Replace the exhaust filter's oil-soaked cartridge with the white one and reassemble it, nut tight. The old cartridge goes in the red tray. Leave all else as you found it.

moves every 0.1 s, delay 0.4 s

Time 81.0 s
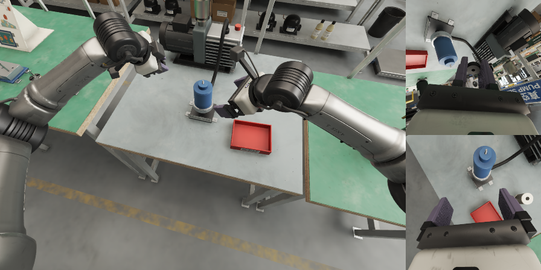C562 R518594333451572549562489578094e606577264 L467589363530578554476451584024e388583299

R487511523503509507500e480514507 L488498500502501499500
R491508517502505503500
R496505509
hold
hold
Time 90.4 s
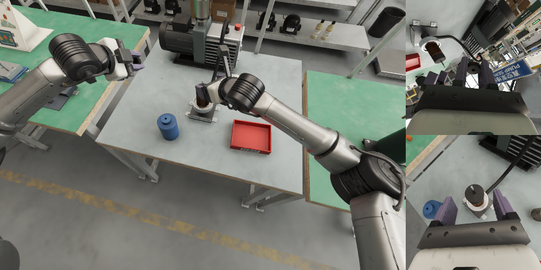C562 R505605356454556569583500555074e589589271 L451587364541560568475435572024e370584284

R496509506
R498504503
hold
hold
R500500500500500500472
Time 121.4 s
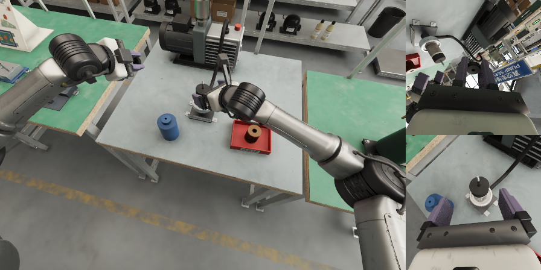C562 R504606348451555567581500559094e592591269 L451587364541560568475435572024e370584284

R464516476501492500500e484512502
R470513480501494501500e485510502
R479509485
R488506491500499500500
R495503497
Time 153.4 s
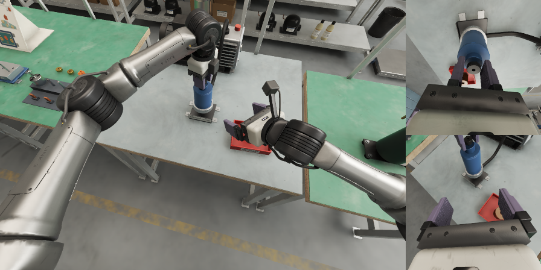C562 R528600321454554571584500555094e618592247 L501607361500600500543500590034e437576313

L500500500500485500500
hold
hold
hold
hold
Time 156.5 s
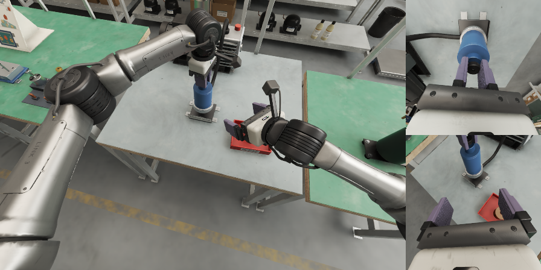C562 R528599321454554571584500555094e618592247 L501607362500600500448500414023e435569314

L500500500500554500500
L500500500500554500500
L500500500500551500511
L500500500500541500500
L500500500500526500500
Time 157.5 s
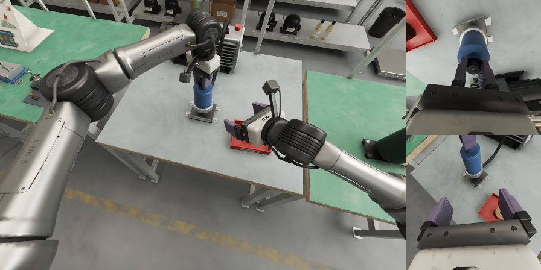C562 R528599321454554571584500555094e618592247 L501607361500600500424500565030e435567314

L500500500500446500500e501505500
L500500500500446500500
L500500500500446500500
L500500500500446500500
L500500500500447500500
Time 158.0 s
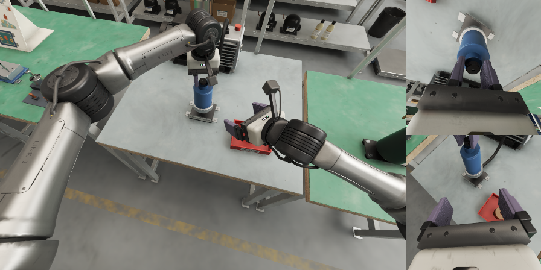C562 R528599321454554571584500555094e618592247 L501607362500600500401500484034e435568314

L500500500500447500500
L500500500500446500500
L500500500500446500500
L500500500500447500500
L500500500500447500500
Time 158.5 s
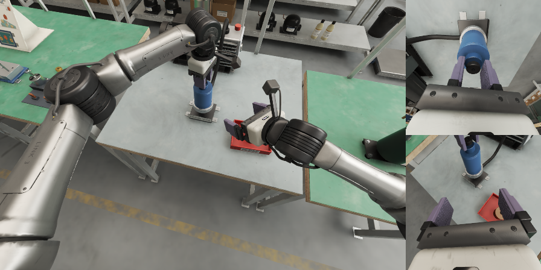C562 R528599321454554571584500555094e618592247 L501607362500600500462500407034e435569314

L500500500500446500500
L500500500500446500500
L500500500500446500500e501508499
L500500500500446500500
L500501500500446500500
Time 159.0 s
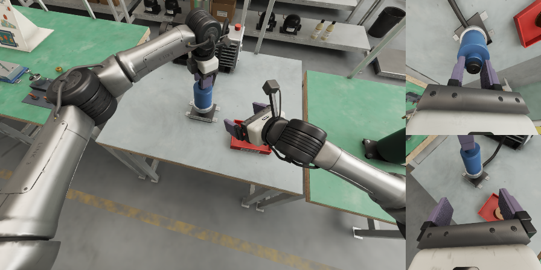C562 R528599321454554571584500555094e618592247 L501607362500600500560500420034e435570314

L500500500500446500500
L500500500500446500500
L500500500500447501500
L500500500500447500500
L500500500500446500500
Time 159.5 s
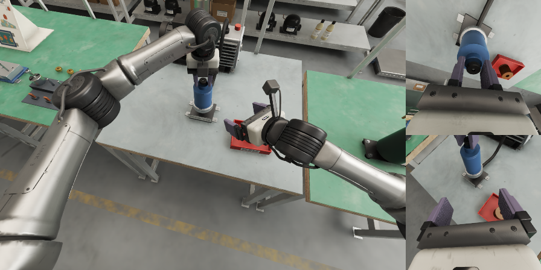C562 R528599321454554571584500555094e618592247 L501607362500600500600500510034e436573314

L500500500500446500500
L501500500500446500500
L500500500500448500466
L500500500500459500500
L500500500500472500500
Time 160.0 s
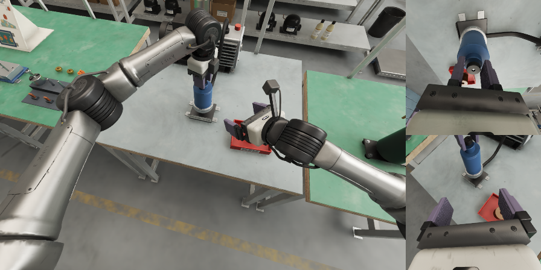C562 R528599321454554571584500555094e618592247 L501607362500600500543500590034e436575313

L500500500500485500500
hold
L500500500
hold
hold
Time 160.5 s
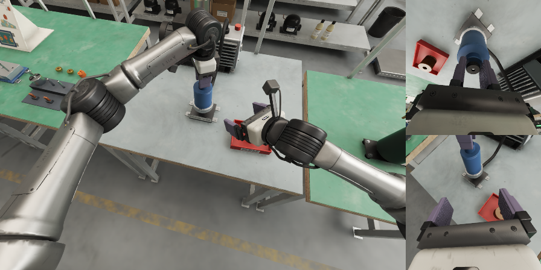C562 R528599321454554571584500555094e618592247 L501607362500600500470500595026e437577313

hold
L500500500500516500500
L500500500500533500500
L500500500500545500500
L500500500500551500500
L500500500500553500500
L500500500500554500500
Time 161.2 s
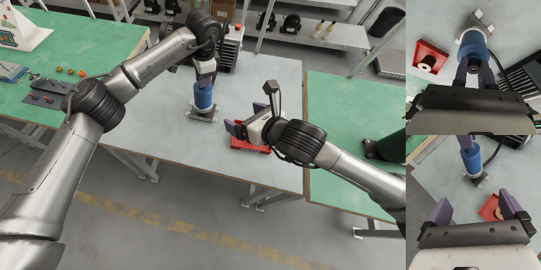C562 R528599321454554571584500555094e618592247 L501607362500600500485500599024e437577313

L500500500500555500500
L500500500500554500500
L500500500500554500500
L500500500500555500500
L500500500500555501500
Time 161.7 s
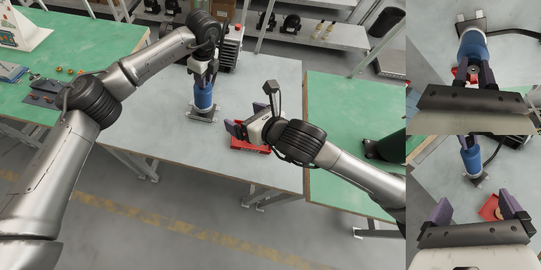C562 R528599321454554571584500555094e618592247 L501607362500600500573500568024e436574314

L500500500500554501500
L500500500500554500500
L500500500500555500500
L500500500500555500500
L500500500500553500500
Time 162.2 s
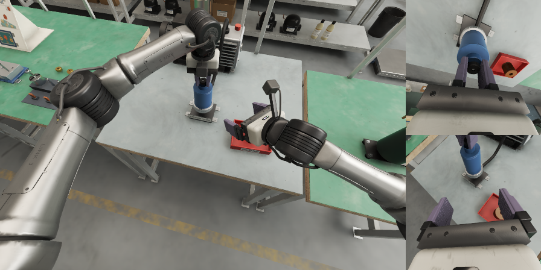C562 R528599321454554571584500555094e618592247 L501607362500600500598500481024e436572314

L500500500500543500500
L500500500500532500500
L500500500500518500500
hold
L500500500500503500500
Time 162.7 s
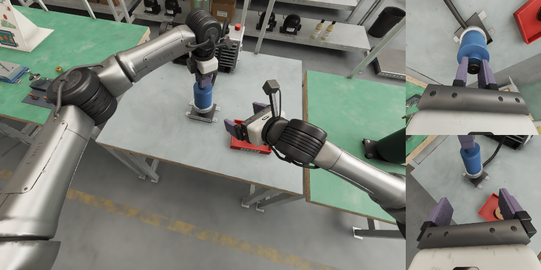C562 R528599321454554571584500555094e618592247 L501607362500600500536500407023e435570314

hold
L500500500500504500500
L500500500500512500500
L500500500500520500500
L500500500500522500500
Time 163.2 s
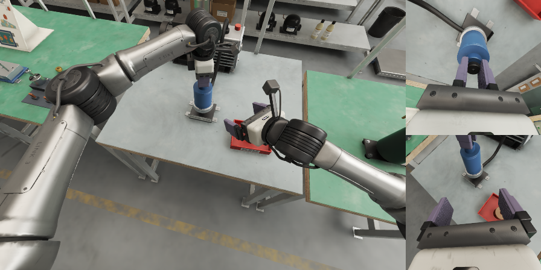C562 R528599321454554571584500555094e618592247 L501607362500600500509500400023e435570314

L500500500500519500500
L500500500500512500500
hold
hold
L500500500500502500520
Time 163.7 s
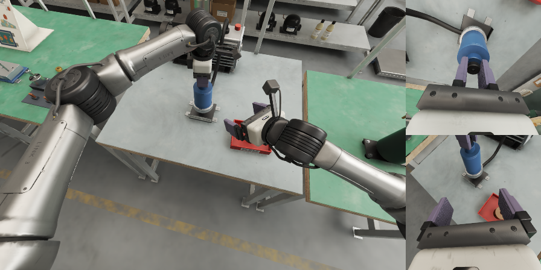C562 R528599321454554571584500555094e618592247 L501607362500600500488500401024e435569314

hold
hold
hold
hold
hold
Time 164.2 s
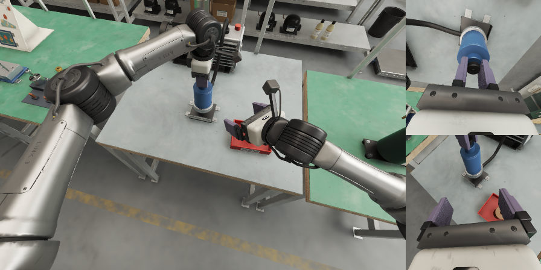C562 R528599321454554571584500555094e618592247 L501607362500600500479500402024e435569314

L499498500500500500540
L499488500501500500540
L498478499502500499540
L494476496506500495532
L488480492510500490500
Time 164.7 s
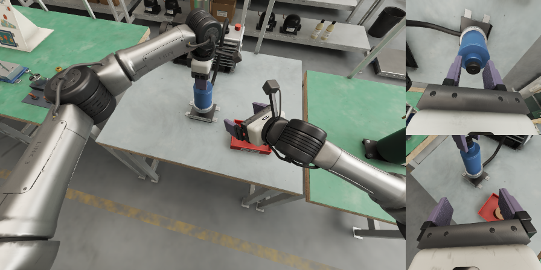C562 R528599321454554571584500555094e618592247 L501607361500600500477500403049e435569314

L483486489512500488500
L482491487513500488500e453511491
L483493487513500488500
L483494487513500488500
L482494488513500488500
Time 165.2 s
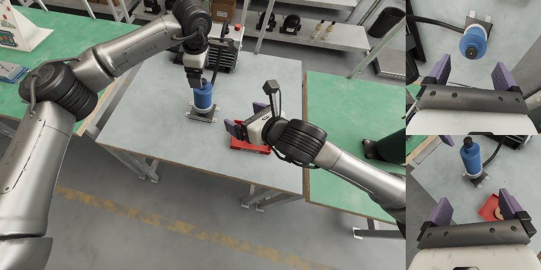C562 R528599321454554571584500555094e618592247 L497597359510599512478514403086e426566313

L481495487513500488500
L482495487513500488500
L482495487513501488500
L482494487514501487500
L481494487513500488500
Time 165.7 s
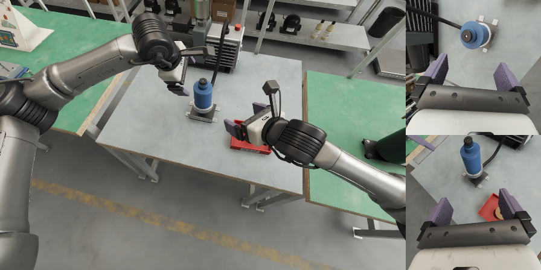C562 R528599321454554571584500555094e618592247 L487593352532588536485542411094e401572307

L482495487509500491500
L485496489505500495500
L492498494503500498500
hold
hold
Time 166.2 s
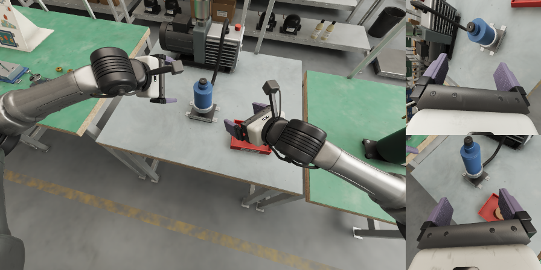C562 R528599321454554571584500555094e618592247 L477590345550567555497565424094e380577295

hold
hold
hold
hold
hold
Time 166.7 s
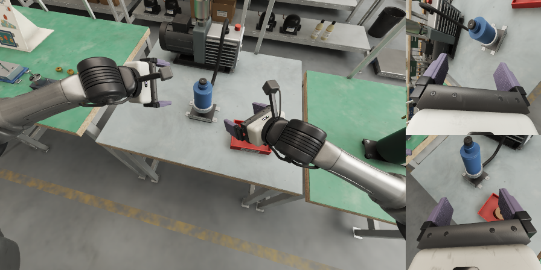C562 R528599321454554571584500555094e618592247 L474589342552563557499568427094e374577290

hold
hold
hold
hold
hold
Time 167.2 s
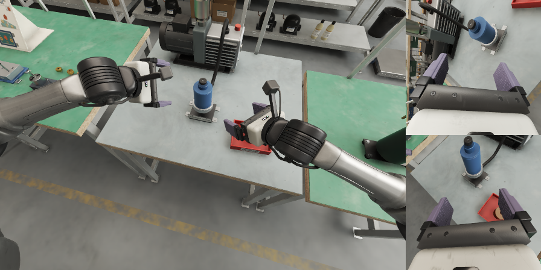C562 R528599321454554571584500555094e618592247 L474589342552563557499568427094e374577290

hold
hold
hold
hold
hold
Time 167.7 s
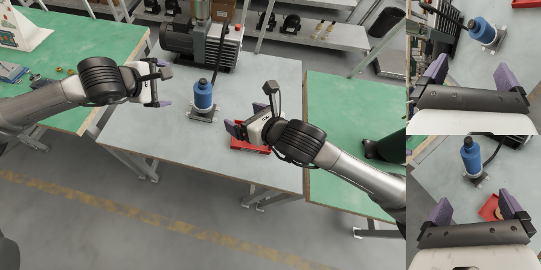C562 R528599321454554571584500555094e618592247 L474589342552563557499568427094e374577290

done
